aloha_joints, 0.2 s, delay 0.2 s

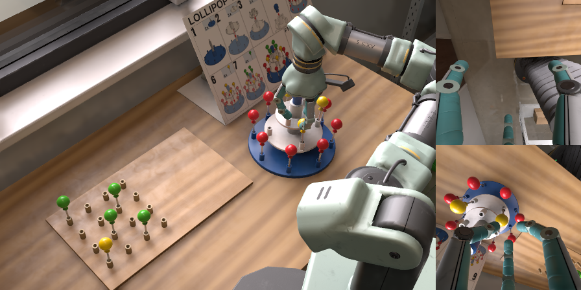R joints 101 112 -94 110 -132 119 76, 209 -607 934, 0 0 -100, 47 88 0, 34, tips 0 -25 146, 22 13 147, -22 13 146. L joints 116 41 -90 113 -107 121 -58, 413 180 1104, 0 0 -100, 0 -100 0, 142, tips 0 82 147, 71 -41 147, -71 -41 147. Torso joints 339. Base. Camera 87 348 1887, 21 -64 -74, -95 -31 0
[2.016, 0.721, -1.571, 1.967, -1.872, 2.114, -1.021, 1.00, 0.000, 0.082, 0.147, 0.071, -0.041, 0.147, -0.071, -0.041, 0.147, 1.761, 1.959, -1.647, 1.925, -2.312, 2.083, 1.321, 0.24, 0.000, -0.025, 0.146, 0.022, 0.013, 0.147, -0.022, 0.013, 0.146, 0.339, 0.000, 0.000, 0.000]

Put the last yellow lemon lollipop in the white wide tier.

[2.016, 0.721, -1.570, 1.967, -1.872, 2.114, -1.020, 1.00, 0.000, 0.082, 0.147, 0.071, -0.041, 0.147, -0.071, -0.041, 0.147, 1.801, 1.754, -1.699, 2.088, -2.257, 2.064, 1.650, 0.24, 0.000, -0.025, 0.146, 0.022, 0.013, 0.146, -0.021, 0.013, 0.146, 0.339, 0.000, 0.000, 0.000]
